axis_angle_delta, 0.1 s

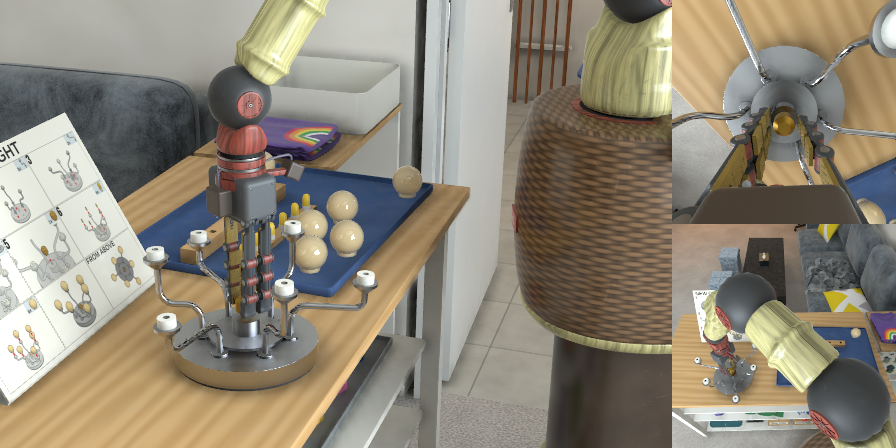R 603 284 955, 0 0 -100, 65 -76 0, 36. Base. Camera 436 1673 1602, 3 -93 -36, -100 -3 0

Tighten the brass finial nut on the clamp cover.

position: 0.0 0.0 -0.1; rotation: 0.00 0.00 1.00 27.4
base: 0.0 0.0 0.0
